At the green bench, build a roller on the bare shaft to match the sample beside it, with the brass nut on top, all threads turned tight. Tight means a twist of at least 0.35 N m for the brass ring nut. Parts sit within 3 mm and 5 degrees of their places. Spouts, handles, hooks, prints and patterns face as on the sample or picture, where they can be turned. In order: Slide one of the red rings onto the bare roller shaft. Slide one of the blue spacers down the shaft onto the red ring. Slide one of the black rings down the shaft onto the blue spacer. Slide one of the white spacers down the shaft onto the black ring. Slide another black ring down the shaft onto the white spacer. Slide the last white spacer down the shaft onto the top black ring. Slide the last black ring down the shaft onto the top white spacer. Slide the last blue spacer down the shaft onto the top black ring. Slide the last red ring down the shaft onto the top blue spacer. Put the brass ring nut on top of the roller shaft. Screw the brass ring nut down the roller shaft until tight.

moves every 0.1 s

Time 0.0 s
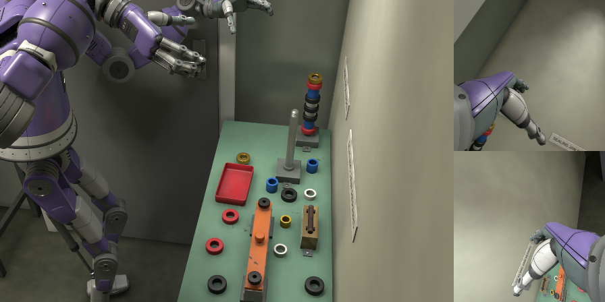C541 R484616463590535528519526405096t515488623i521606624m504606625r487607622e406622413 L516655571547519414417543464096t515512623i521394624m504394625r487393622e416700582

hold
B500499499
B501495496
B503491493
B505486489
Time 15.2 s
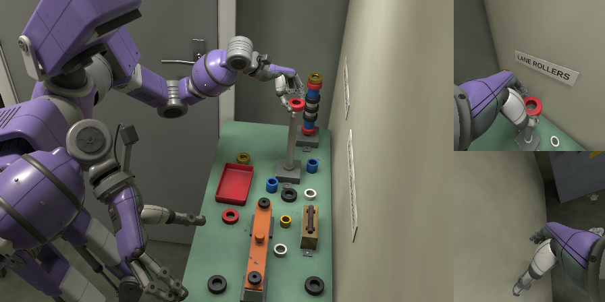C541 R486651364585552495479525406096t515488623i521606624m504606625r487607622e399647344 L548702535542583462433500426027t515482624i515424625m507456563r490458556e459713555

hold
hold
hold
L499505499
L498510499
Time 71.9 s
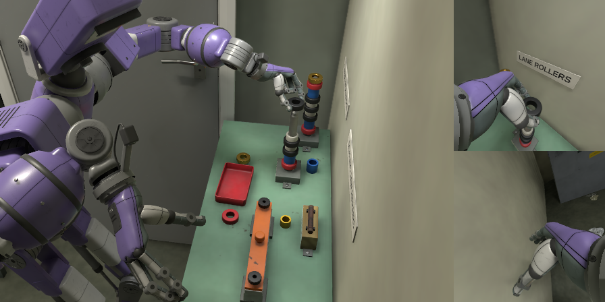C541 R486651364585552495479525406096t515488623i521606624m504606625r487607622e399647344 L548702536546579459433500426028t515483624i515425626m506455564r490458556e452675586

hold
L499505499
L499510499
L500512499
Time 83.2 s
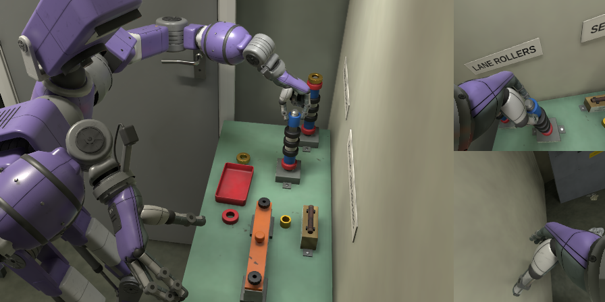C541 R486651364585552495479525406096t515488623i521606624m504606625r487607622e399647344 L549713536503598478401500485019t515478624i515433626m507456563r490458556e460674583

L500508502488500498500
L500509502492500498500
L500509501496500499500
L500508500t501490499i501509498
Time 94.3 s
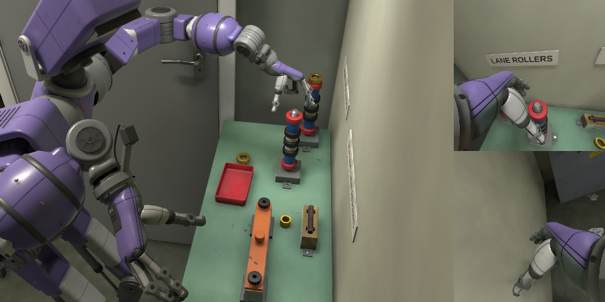C541 R486651364585552495479525406096t515488623i521606624m504606625r487607622e399647344 L547707540513591461405500469096t515511623i524395624m505402626r490460566e452669588

Lm501492499
L499501502t501498501i500503501m500503500
L498503510t500493501i500508501m500511500
L495507517500499500500t500489501i500512501m500512500
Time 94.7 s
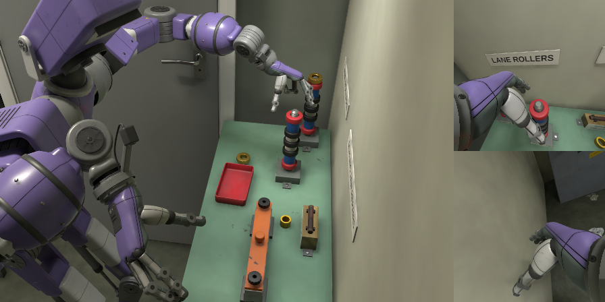C541 R486652363585552495479525406096t515488623i521606624m504606625r487607622e399647344 L547708541513591461405500469096t515510624i524398625m506399625r490460566e451668589

L488519519502498501500t500487501i500512500m500512500
L480531516505498503500i500510500m500512500
L474537509509497504500i500510500m500506500
L470541505511496504500t500497498i500504500m500505500
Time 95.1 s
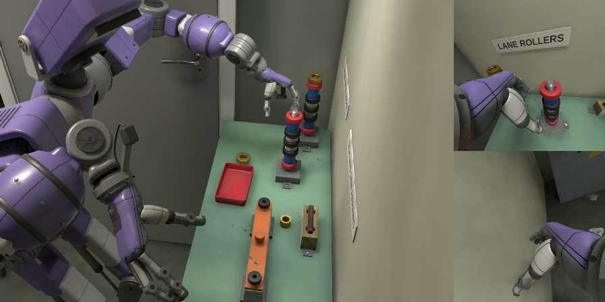C541 R486651364585552495479525406096t515488623i521606624m504606625r487607622e399647344 L539720548511594469406499466069t515497625i524412626m506413625r490460566e445664591

L470542502512495505500t500494499i500503500m500503500
L471542502512494506500t500499500
L471543502512495506500t500495500i500505499m500505499r500500498
L471542502512495505500t500497500i500502500m500501500r500501500
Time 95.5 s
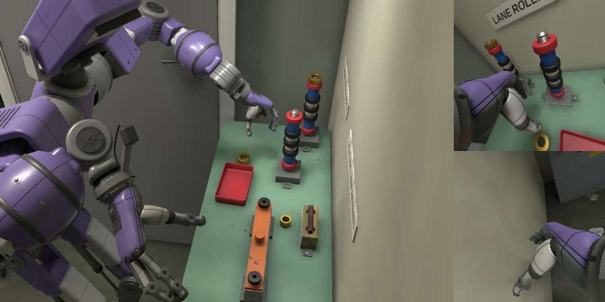C541 R485651364585552495479525406096t515488623i521606624m504606625r487607622e399647344 L527736550506599485409499459063t515493625i524415626m506416625r490460566e444668591

L472539502510496504500t500495500m500501500r500501500
L474537502508497503500t500499500m500498500r500500501
L482531501505498502500i500499500m500499500
L491522500502499501500
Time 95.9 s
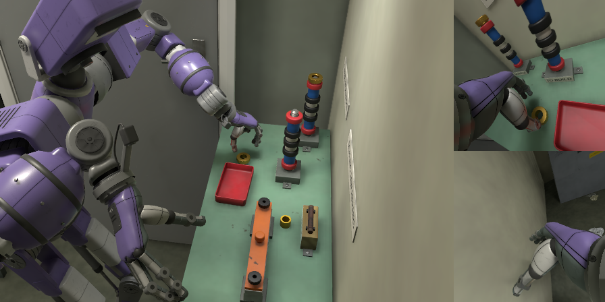C541 R485651364585552495479525406096t515488623i521606624m504606625r487607622e399647344 L515755551501600499411500454058t515490625i524417626m506417625r490460566e444675590

L497512501501500501500
hold
L500500500
hold
L500501500
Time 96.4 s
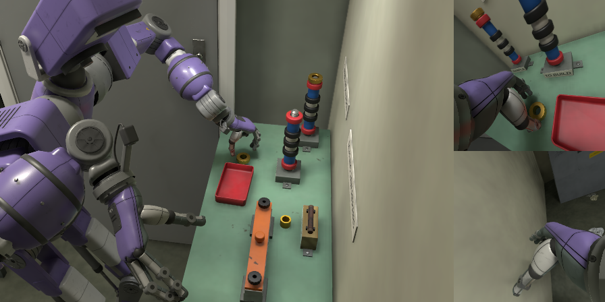C541 R485651364585552495479525406096t515488623i521606624m504606625r487607622e399647344 L514758551500600500411500453059t515490625i524416626m506417625r490460566e444677589

L500507500
L500513500e504505497
L500515500
L500514500t500498500i500503500m500503500
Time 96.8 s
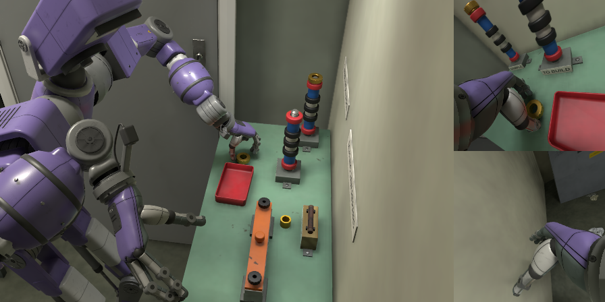C541 R486651364585552495479525406096t515488623i521606624m504606625r487607622e399647344 L514763551500600500411500454059t515490625i524416626m506417625r490460566e445679588

L499513500t500495500i500505500m500505500
L500510500
Lt500496500i500505500m500505500
Lt500496500i500505500m500505500
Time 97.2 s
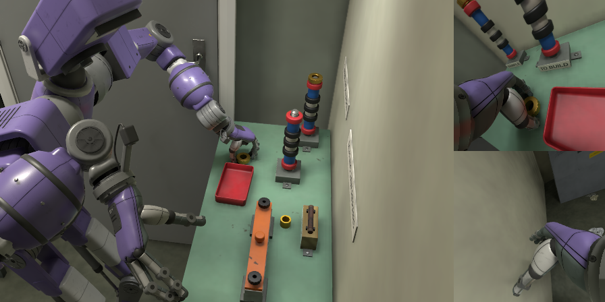C541 R486651364585552495479525406096t515488623i521606624m504606625r487607622e399647344 L514767551500600500411500454048t515485625i524422626m506422625r490460566e445681587

Lt500496500i500505500m500505500
Lt500496500i500505500m500505500
Lt500496500i500506500m500505500
Lt500496500i500506500m500505500
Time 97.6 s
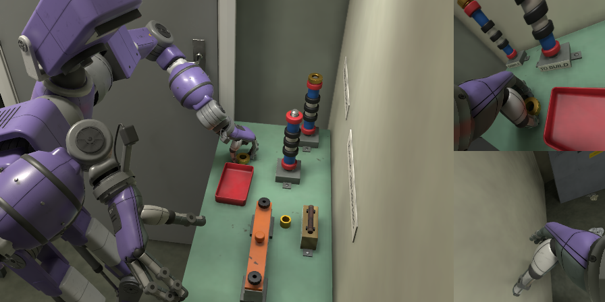C541 R486651364585552495479525406096t515488623i521606624m504606625r487607622e399647344 L514766551500600500411500454039t515482625i524428626m506428625r490460566e445681587

Lt500499500i500501500m500501500
Lt500492499i499503499m500502499
L500499500t501485497i499505498m500505498r500500497
L501491500t501481496i499508498m500508497
L502479499i499509498r500500497
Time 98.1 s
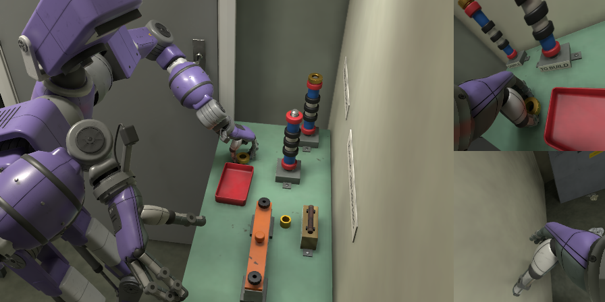C541 R486651364585553495479525406096t515488623i521606624m504606625r487607622e399647344 L514766551500600500411500454037t515480624i524428625m506428625r490460564e445680587

L506467497500498500500t501482496i499510498m500509497r500500497
L510458496500496500500
L514455494500491500500r500500497
L515458492500486501500r500499497
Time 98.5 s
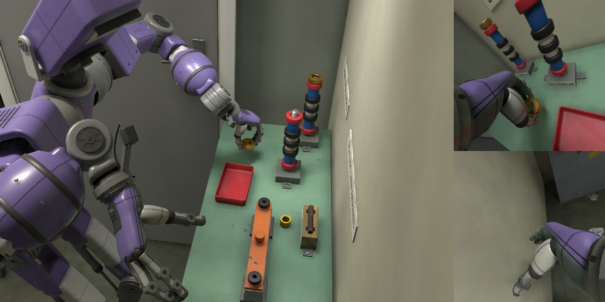C541 R485651364585552495479525406096t515488623i521606624m504606625r487607622e399647344 L518748550501600500415500447036t515480624i524429625m506428625r490460561e446676588

L515463492500483501500
L514467493500483500500r500499497
L512469493500483500500
L512470493500483500500e523509485
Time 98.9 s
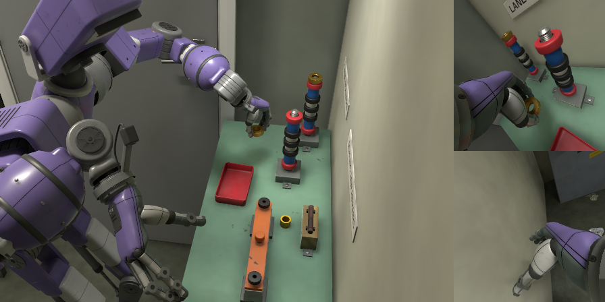C541 R486651364585552495479525406096t515488623i521606624m504606625r487607622e399647344 L524733546500600499432500427036t515480624i524429625m506428625r490458557e455680584

L511472493501483500500r500499499e525507483
L510473493501483500500e525506482
L509474494500484500500e524500484
L509476494500485500500e525480489
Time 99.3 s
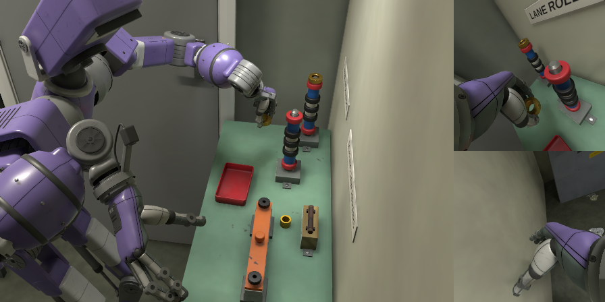C541 R486652364585553495479525406096t515488623i521606624m504606625r487607622e399647344 L528720544500600500453500412036t515480624i524429625m506428625r490458556e465682576

L509476494500486500500e526460493
L509474495500485500500e525451492
L510472495500484501500e523451489
L514469493500484500500e522453483
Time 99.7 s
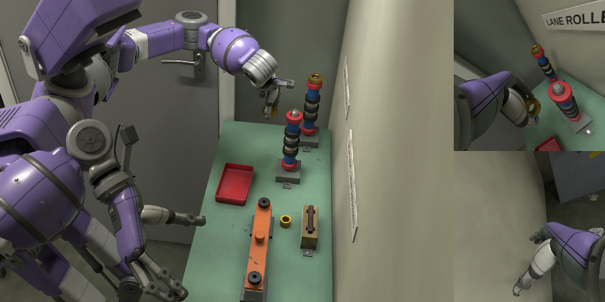C541 R486651364585552494479525406096t515488623i521606624m504606625r487607622e399647344 L532710541500600500474500403036t515480624i524429625m506428625r490458556e476663573

L520470491500484500500e523459476
L529477489500484500500e525473469
L532489489500488500500e524486467
L527499491500494500500e517490473
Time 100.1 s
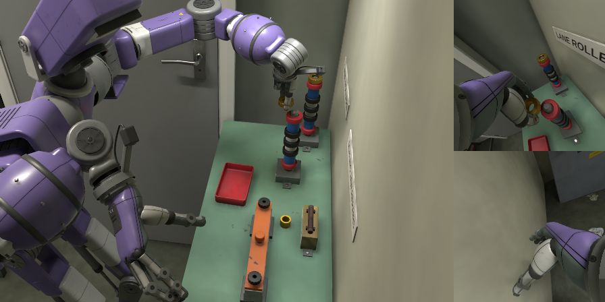C541 R486652363585553495479525406096t515488623i521606624m504606625r487607622e399647344 L544701537499600500497500400036t515480624i524429625m506428625r490458556e486651560

L519502495e510492482
L508502498500500499500
hold
hold
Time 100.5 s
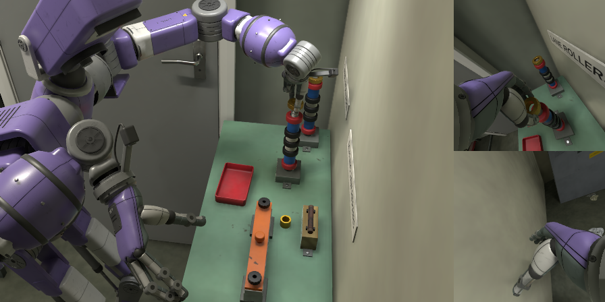C541 R486652364585553495479525406096t515488623i521606624m504606625r487607622e399647344 L549701535500600500499500400036t515480624i524429625m506428625r490458556e489649555

hold
L501505501
L502509501e501500499
L501510501e502499498
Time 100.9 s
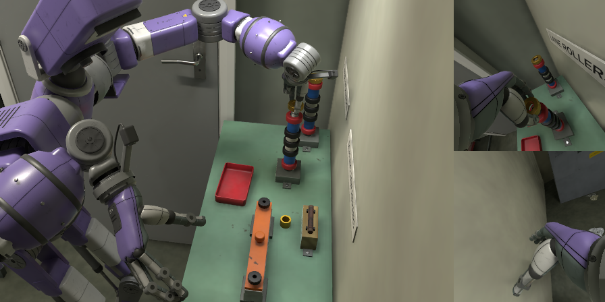C541 R486651364585552495479525406096t515488623i521606624m504606625r487607622e399647344 L549703536500600500499500400036t515480624i524429625m506428625r490458556e489649555

L500508500e500497499
hold
L500502500
hold
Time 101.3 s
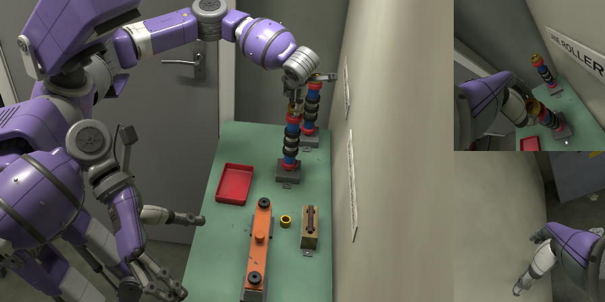C541 R485651364585552495479525406096t515488623i521606624m504606625r487607622e399647344 L549705536500600500499500400036t515480624i524429625m506429625r490458556e489648555

Lt503482496r500499500
L500502500500504500500
L500502501500523500500
L500502501500543500500
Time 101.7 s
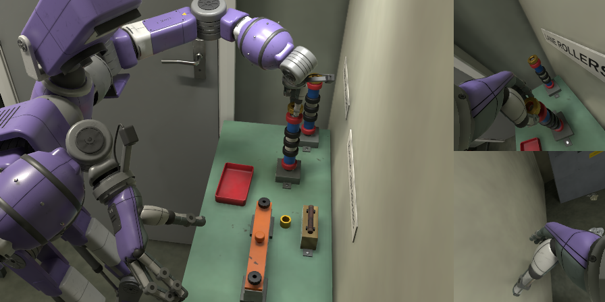C541 R485652363585552495479525406096t515488623i521606624m504606625r487607622e399647344 L549705536500600500485500401036t516480624i524429625m506429625r490457556e487648558

L500502501500553500500e473497537
L501502500500554500500
L501502500499555500500
L500502500499554500500
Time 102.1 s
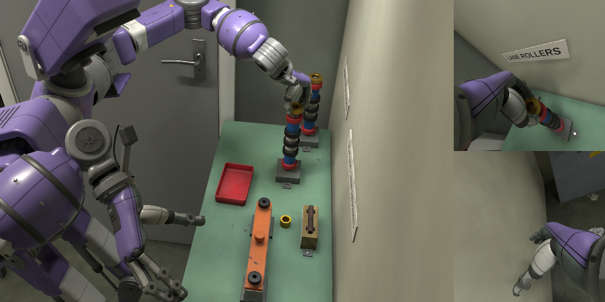C541 R485651364585552495479525406096t515488623i521606624m504606625r487607622e399647344 L549705536500600500419500442036t517480624i524430625m506429625r490457556e475648574

L500502500500554500500e467506528
L500502500500552500500t500482496m500508498
L500502501499548500500
L500502501499545500500
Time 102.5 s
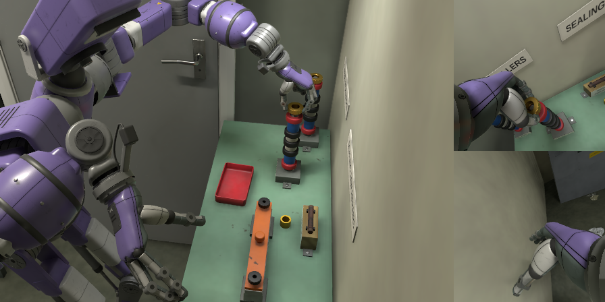C541 R485651364585552495479525406096t515488623i521606624m504606625r487607622e399647344 L549705535499600501400499507036t517480624i524430625m506429625r490457556e464651582

L500502501499543499500t499489498i499505499m500505499
L500502501499540499500t500498500i500501500m500501500
L500502501500540500500t500501500i500499500m500499500
L501501501500530500500t500502500i500499500m500498500
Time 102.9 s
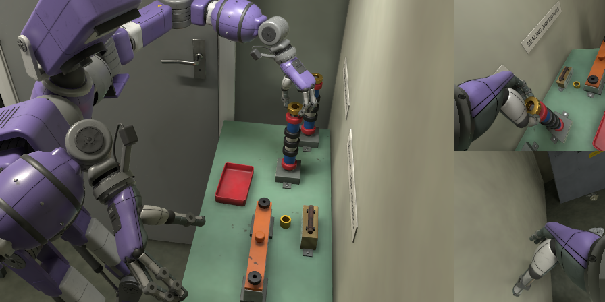C541 R485651363585552495479525406096t515488623i521606624m504606625r487607622e399647344 L549706536500600500429500570038t518481625i525428625m506428625r490457556e465653581

L500501500499514499500t499502500i500498500m500498500
L500501500500493500500t499502500i500498500m500497500
L499501501500473501500t499505500i500494500m500494500r500501503
L499500500500462500500t498503500r500501505
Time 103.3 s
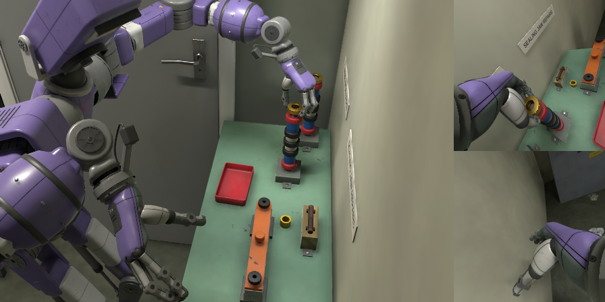C541 R486651364585552495479525406096t515488623i521606624m504606625r487607622e399647344 L549706536499600500424500565044t517484625i525425625m506425625r490457557e465653582

L499500500501459500500i499496500r500501505
L500500499500459500500r500501505
L501500500500458500500r500501504e507492495
L501500500500454500500r500502504
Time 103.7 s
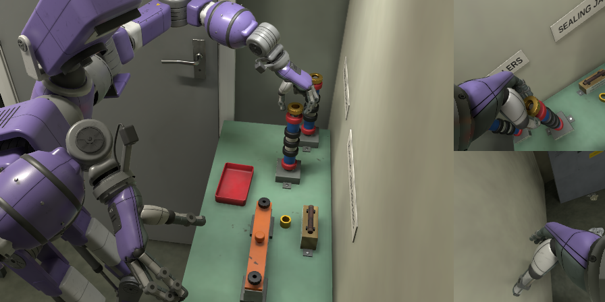C541 R485651364585552495479525406096t515488623i521606624m504606625r487607622e399647344 L549706536499600500400499508050t516486625i524421625m506421625r490458563e464651582

L501499500500452500500
L501500500500450500500r500501502
L501501500501446500500e534492469
L501500500501446500500
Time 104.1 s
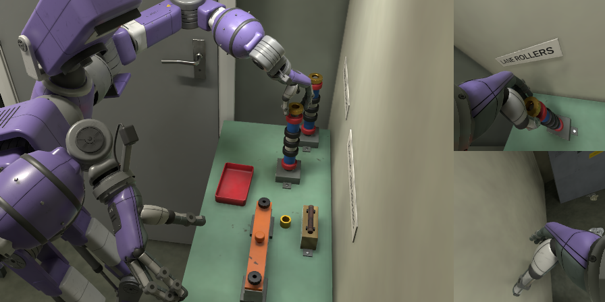C541 R485651364585553494479525406096t515488623i521606624m504606625r487607622e399647344 L549706536500600499423500437050t516486625i524421625m506421625r490460566e475648573

L500499499501446501500t499496500i500503500m500503500
L499501499500446501500t499495500i500505500m500505500e531502460
L499501499500452501500t500495500e525499463
L499500499501471501500t500495500i500505500m500504500
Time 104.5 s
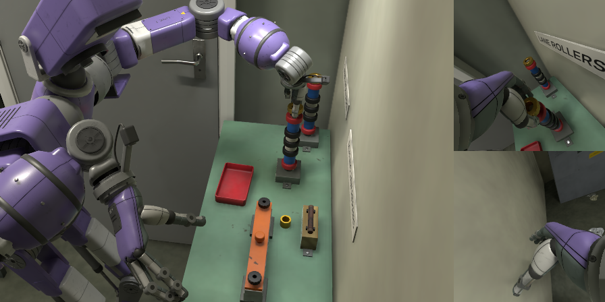C541 R486652363585553495479525406096t515488623i521606624m504606625r487607622e399647344 L549706536500600500490500400042t515483625i524425625m506425625r490460566e488648557

Lt500501500i500505500m500504500
L500501500500499500500i500505500m500505500
Lt501496499i500501500m500501500
L500500500500505500500t501488498i500503499m500503499r500500498
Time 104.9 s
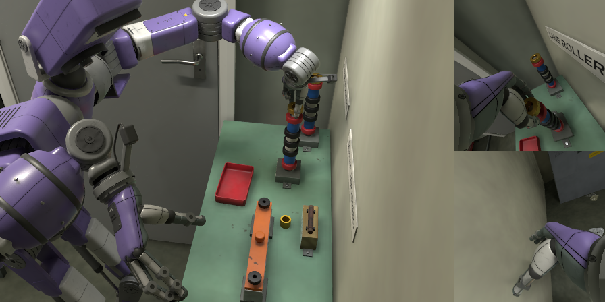C541 R485651364585552495479525406096t515488623i521606624m504606625r487607622e399647344 L549706536501600500499500400039t515483625i524429625m506428625r490460566e489648555

L500500499500525501500t502482497i499506499m500506498r500500497
L500501500499544500500t501482496i499508498m500508497e479496532
L500500501499553500500i499509498m500509497r500500497
L500500501499554500500i499509498r500500497e468500538
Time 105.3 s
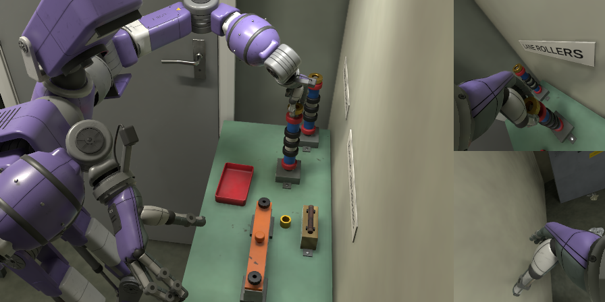C541 R485652364585552495479525406096t515488623i521606624m504606625r487607622e399647344 L549706536500600500445500416036t516480624i524429625m506428625r490460563e481647567

L500500501499554500500t500483497
L500500501499553500500r500500497
L500500501499552499500e469506526
L500500501499551499500t499482496r500499497
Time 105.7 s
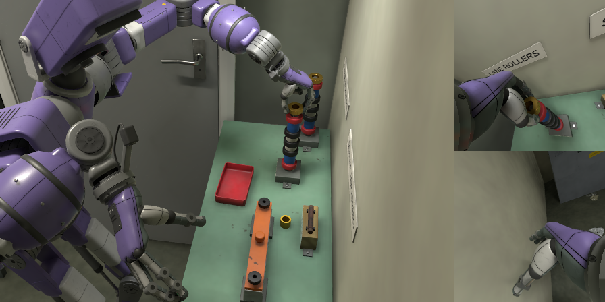C541 R486651364585552495479525406096t515488623i521606624m504606625r487607622e399647344 L549706535499600500402499482036t516480624i524429625m506429625r490460559e467649580

L500500501499546500500
L500500501499542500500
L500500501499540499500t499489498i499505499m500505499
L501500502499540499500t500498500i500501500m500501500r500500501
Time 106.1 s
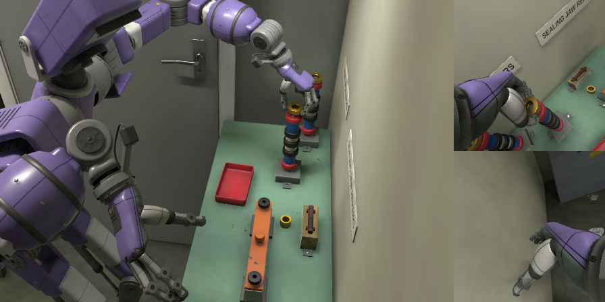C541 R486651363585552495479525406096t515488623i521606624m504606625r487607622e399647344 L549706535500600500411500546036t516480624i524429625m506428625r490459558e463651583

L501500502499540500500t500501500i500499500m500499500
L501500501499529500500t500502500i500499500m500499500
L501500500499513500500t499502500i500499500m500498500
L500500500500493500500t499503500i500498500m500497500
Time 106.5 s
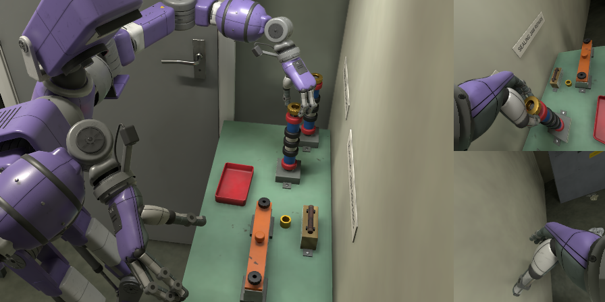C541 R486651364585553495479525406096t515488623i521606624m504606625r487607622e399647344 L549706536500600500438500578041t517482625i524426626m506427625r490459558e467653581

L500500500500473501500t498505500i500494500m500495500r500501502
L499500500500463501500r500501505
L499500500500460500500t499502500m500497500r500501506
L500500499500459500500i500499500r500500505
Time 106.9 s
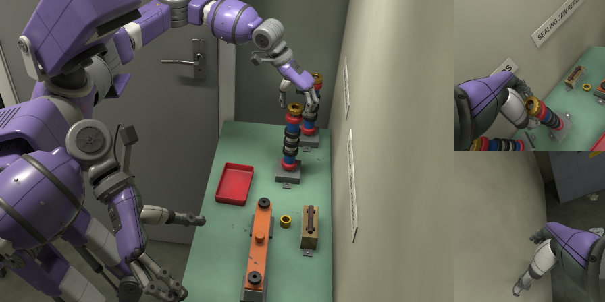C541 R485651364585552495479525406096t515488623i521606624m504606625r487607622e399647344 L549706536499600500412499547050t516486625i524421626m506422625r490460562e463652583

L501500500500457500500m501499500e507493495
L501500500500454500500
L501500500500452500500r500500501
L501501500501448500500e529492476
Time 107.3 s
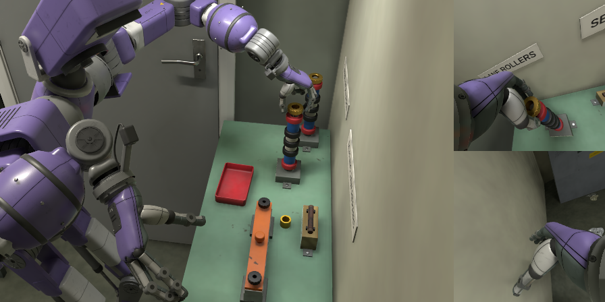C541 R485651364585552495479525406096t515488623i521606624m504606625r487607622e399647344 L549706536500600499404500472050t515486625i524421626m507421625r490460565e468650579

L501500500501447500500
L501499500501445501500
L499502500500444501500t500496500i500504500m500503500e534498461
L499501499501446501500t500495500i500505500m500505500
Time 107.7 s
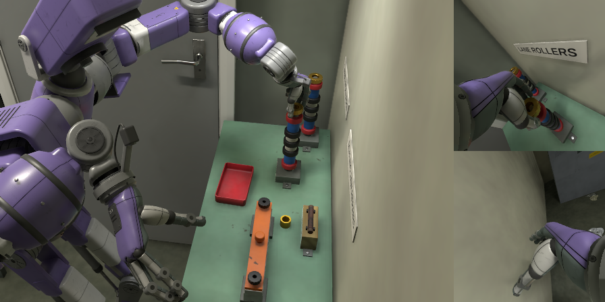C541 R486652363585553495479525406096t515488623i521606624m504606625r487607622e399647344 L549706536501600499454500411049t516486625i524421626m507421625r490460566e482647565

L500500499501451501500t499495500i500505500
L499500499500471501500t500495500i500506500m500505500
Lt500501500i500506500m500505500
Li500506500m500505500
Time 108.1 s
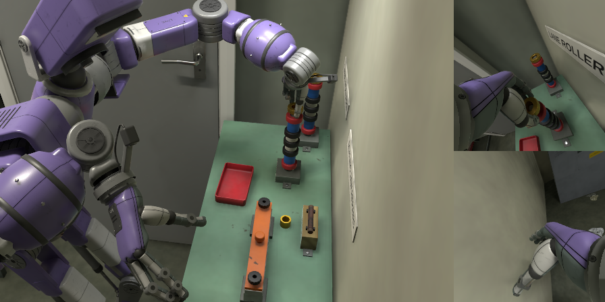C541 R486652363585553495479525406096t515488623i521606624m504606625r487607622e399647344 L549706536500600500499500400039t515482625i524428626m507427625r490460566e489649555

Lt500497500i500501500m500501500
L500501499500505500500t500488498i499502499m499502499r500500499
L500501499500525500500t501481496i499505498m499504498r500500497e490494516
L500501500500545500500t501481496i499508498m499508498
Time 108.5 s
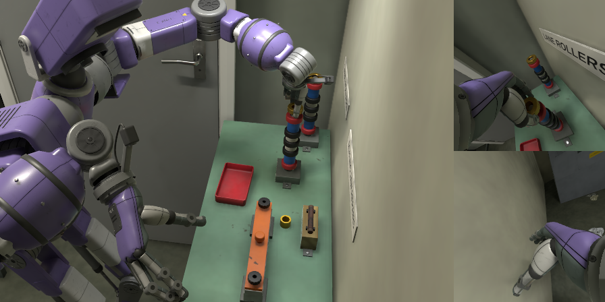C541 R486652363585553495479525406096t515488623i521606624m504606625r487607622e399647344 L549706536500600500482500402037t516480624i524428625m506427625r490460565e487648558

L500500501500552500500i499509498m500508497r500500497
L500500501499554500500t500483496i499510498m500509497r500500497
L500500501499554500500e465502537
L500500501499555500500t499482496m500508498r500500497
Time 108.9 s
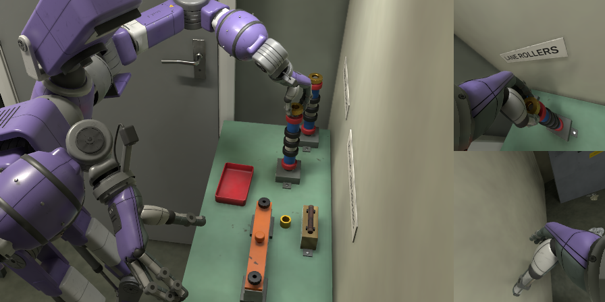C541 R486652364585552495479525406096t515488623i521606624m504606625r487607622e399647344 L549706535500600500417500445036t517480624i524429625m506429625r490460561e474648574

L500500501499553500500
L500500501499551499500t498482496r500499497
L500500502499547499500
L500500502499543500500e491501506
